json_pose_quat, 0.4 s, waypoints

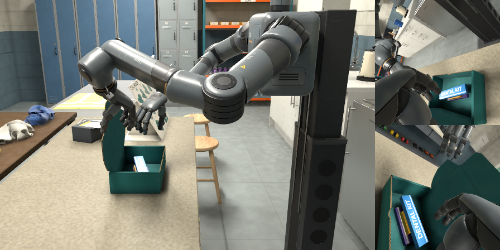R 483 -72 944, 14 -2 -99, 64 77 7, 68, tips 17 5 124, 27 89 125, 6 90 124, -16 89 121. L 558 172 1024, 33 -21 -92, 68 73 7, 69, tips 17 -4 123, 27 -89 124, 6 -89 124, -16 -90 121. Base. Camera 321 1155 1325, 2 -96 -29, -100 -2 0
{"right": {"position": [0.483, -0.072, 0.944], "rotation": [0.070, 0.342, 0.937, 0.014], "gripper": 0.068, "thumb": [0.017, 0.005, 0.124], "index": [0.027, 0.089, 0.125], "middle": [0.006, 0.090, 0.124], "ring": [-0.016, 0.089, 0.121]}, "left": {"position": [0.558, 0.172, 1.024], "rotation": [0.193, 0.363, 0.911, -0.037], "gripper": 0.069, "thumb": [0.017, -0.004, 0.123], "index": [0.027, -0.089, 0.124], "middle": [0.006, -0.089, 0.124], "ring": [-0.016, -0.090, 0.121]}, "base": [0.000, 0.000, 0.000]}

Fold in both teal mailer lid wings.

{"right": {"position": [0.487, -0.131, 0.987], "rotation": [0.113, 0.126, 0.985, 0.021], "gripper": 0.069, "thumb": [0.017, 0.004, 0.124]}, "left": {"position": [0.557, 0.172, 1.024], "ring": [-0.016, -0.089, 0.121]}}
